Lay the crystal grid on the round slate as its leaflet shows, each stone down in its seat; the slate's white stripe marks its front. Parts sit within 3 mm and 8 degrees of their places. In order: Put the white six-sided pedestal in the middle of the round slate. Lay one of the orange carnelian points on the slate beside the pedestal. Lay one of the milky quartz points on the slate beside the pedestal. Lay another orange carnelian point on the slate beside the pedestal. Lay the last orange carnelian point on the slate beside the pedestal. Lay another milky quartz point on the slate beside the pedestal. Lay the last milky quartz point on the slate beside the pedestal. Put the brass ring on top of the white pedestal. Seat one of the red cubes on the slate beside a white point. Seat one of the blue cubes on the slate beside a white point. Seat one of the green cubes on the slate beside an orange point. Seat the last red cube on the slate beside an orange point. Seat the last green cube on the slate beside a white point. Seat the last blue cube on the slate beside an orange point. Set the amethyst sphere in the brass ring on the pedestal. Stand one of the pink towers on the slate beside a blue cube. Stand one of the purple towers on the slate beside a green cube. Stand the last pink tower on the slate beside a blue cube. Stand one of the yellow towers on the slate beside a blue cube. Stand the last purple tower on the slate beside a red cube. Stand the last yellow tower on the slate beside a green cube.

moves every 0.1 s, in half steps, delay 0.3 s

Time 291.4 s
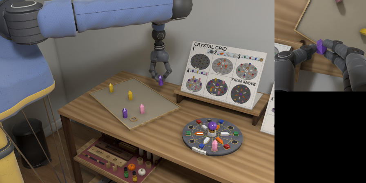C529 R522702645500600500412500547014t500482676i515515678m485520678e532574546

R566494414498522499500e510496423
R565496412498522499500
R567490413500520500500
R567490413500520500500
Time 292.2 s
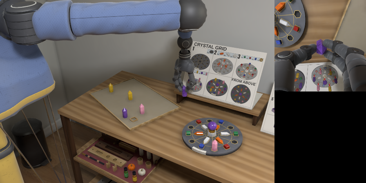C529 R552701608500600500430500572013t500482676i515515678m485520678e537573509

R565500412500516497500e494504441
R564510410498516499500e492508450
R563516412498516499500e492514454
R561518414500516500500e490512456
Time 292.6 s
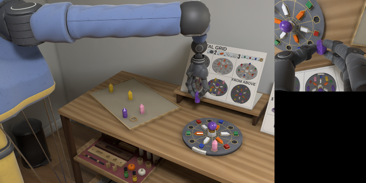C529 R566701589499600500442500581013t500482676i515515678m485520678e536573494

R559528414501514498500e495514464
R559534414500514497500e494518471
R556538417500512497500
R552546419498510499500
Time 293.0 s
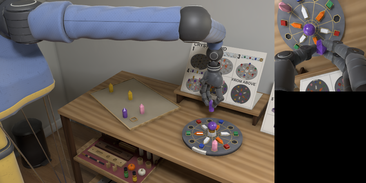C529 R580705570499600499451500587013t500482676i515515678m485520678e534574483

R547552426500506500500
R542552436
R531550451
R519542467500500497500
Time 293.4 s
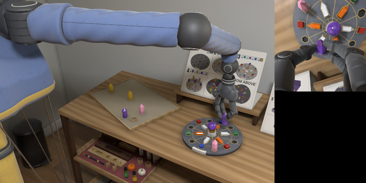C529 R593714552499600499459501591013t500482676i515515678m485520678e533578477

R507530483e501518516
R500518493e503512517
R498506499
hold
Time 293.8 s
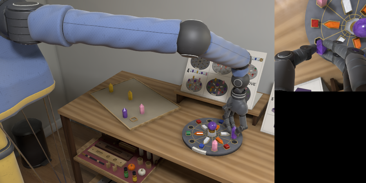C529 R601726541499600499460500592013t500482676i515515678m485520678e532583476

hold
hold
hold
hold
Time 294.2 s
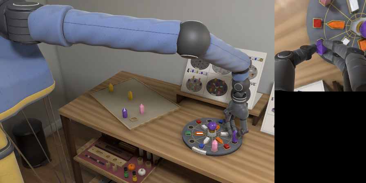C529 R601729540500600499460501592013t500482676i515515678m485520678e532584477

R496494502
hold
R496494502
hold
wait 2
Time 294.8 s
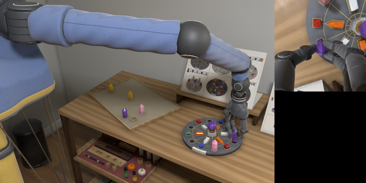C529 R601729541500600499460501592013t500482676i515515678m485520678e533584477

R497500500
R499504502503500500500
R499506502
R497506500
R496506502
R497506500
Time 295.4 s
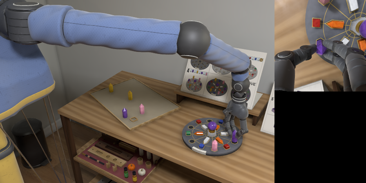C529 R601729541500600500460500592013t500482676i515516678m485520678e533585477

R497504500
R496502499
Ri500495499m500491497
R498498499
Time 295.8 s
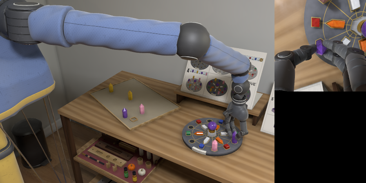C529 R601732541500600500460500592013t500482676i515515678m485520678e533586478

R497500500
hold
hold
R497496500
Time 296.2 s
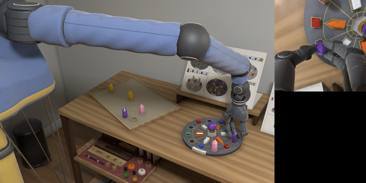C529 R601732541500600500460500592013t500482676i515515678m485519678e533586478

hold
hold
hold
hold
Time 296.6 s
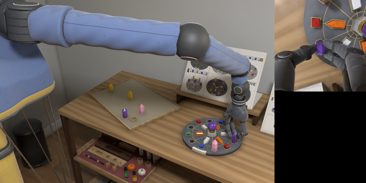C529 R601732541500600500460500592013t500482676i515515678m485519678e533586478

R497494500
hold
hold
hold
R496496499t500506498i500497499m500495498
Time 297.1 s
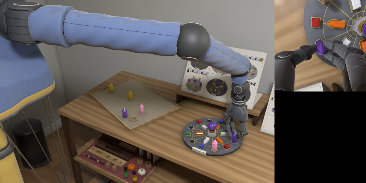C529 R601732541500600500460500592013t500482676i515515678m485519678e533586478

Rt500501500i500499500m500499500
Rt500499500i500501500m500501500
R497496500t500498500i500503500m500502500
Rt500497500i500504500m500504500
Rt500495500i500508500m500506500
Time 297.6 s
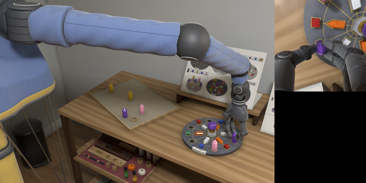C529 R601732541500600500460500592014t500481677i515516678m485520678e532586478

Rt500492500i500510500m500508500
Rt500494500i500507500m500504500
Rt500497500m500501500
hold
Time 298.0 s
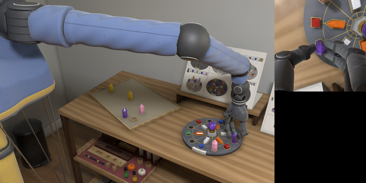C529 R601732541500600500460500592022t500477677i515520678m485523678e532586478

Rm500499500
hold
R498496499
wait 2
R497488500
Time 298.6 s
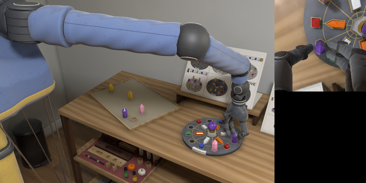C529 R601732541500600500460500592033t500472677i515527678m485527678e532586478

R497476500
R497458500
R493442502t500498499i500502499m500502500
R482430511
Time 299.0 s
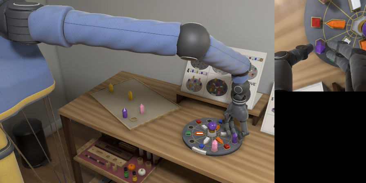C529 R602731541500600500460500592033t500472677i515527678m485527678e532586478

R463428523500498500500i500502500
R443432537500490500500
R426438550499482502500e501472498
R418448557499474502500
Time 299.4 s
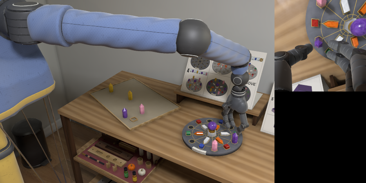C529 R599719543501600501460499592036t500470676i515528678m485528678e532581473

R415456561499470502500
R412468559499466502500
R414474559499462502500
R417482555499462502500e509490529
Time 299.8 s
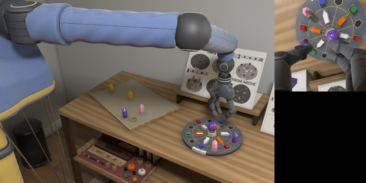C529 R584708553501600501447500585037t500470676i515529678m485529678e531575469

R422486555499462502500
R426490553502462501500
R428494551502462501500
R431496546499462502500
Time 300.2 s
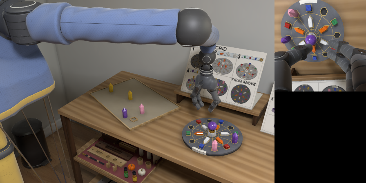C529 R567703565501600500427501568037t500470676i515529678m485529678e532573472

R431498546499462502500e509496542
R430498548500462503500
R430494548502462501500
R430492548500462500500
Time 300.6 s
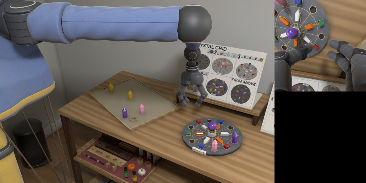C529 R553702576501600500410501544037t500470676i515529678m485529678e533572478

R429492549500464500500e509498549
R425494551500464500500e507494555
R424496553500462500500
R421498553499462502500
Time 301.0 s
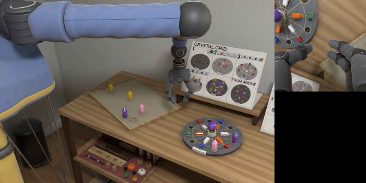C529 R538702586501600500402501518037t500470676i515529678m485529678e535571487

R418500557500462503500
R414508559502464501500e503508574
R410516561500464500500e500510587
R410526561500466500500e496516589
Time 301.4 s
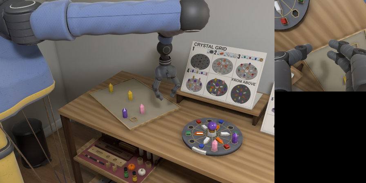C529 R522702598501600500401501490037t500470676i515529678m485529678e536570500

R416534560500470500500
R422540555502480501500
R431548546502488501500
R451548533502494501500
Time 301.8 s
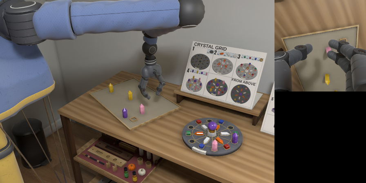C529 R504707611501600500406501465037t500470676i515529678m485529678e536572518

R466542522
R480532510e495520521
R489520504e497510510
R497508500e499506502
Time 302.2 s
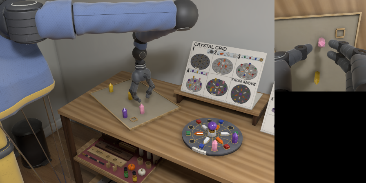C529 R492717620500600500410500457037t500470676i515529678m485529678e534580534

Re500504497
hold
hold
hold
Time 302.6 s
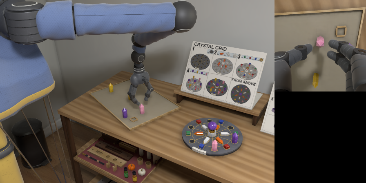C529 R490721621500600500410500457037t500470676i515529678m485529678e533582537

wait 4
R497506500
R497516500498500499500
R497524500
R496526502
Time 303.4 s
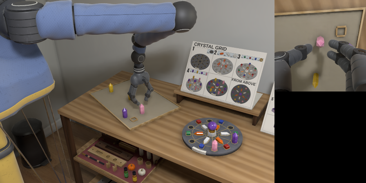C529 R490722621500600501410500457037t500470676i515529678m485529678e533583537

R496528502
R496528499
R497524498
R498520499
